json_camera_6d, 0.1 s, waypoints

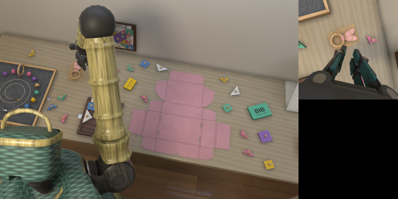R -349 -191 1624, -21 31 93, 69 -63 36, 22. Base. Camera 2251, 3 -47 -88
{"arm": {"position": [-0.349, -0.191, 1.624], "rotation": [-0.695, -0.715, 0.081, 0.689, -0.629, 0.361], "gripper": 0.022}, "base": [0.000, 0.000, 0.000]}

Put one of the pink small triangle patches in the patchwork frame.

{"arm": {"position": [-0.359, -0.283, 1.684], "rotation": [-0.780, -0.617, -0.104, 0.530, -0.739, 0.415], "gripper": 0.022}, "base": [0.000, 0.000, -0.001]}
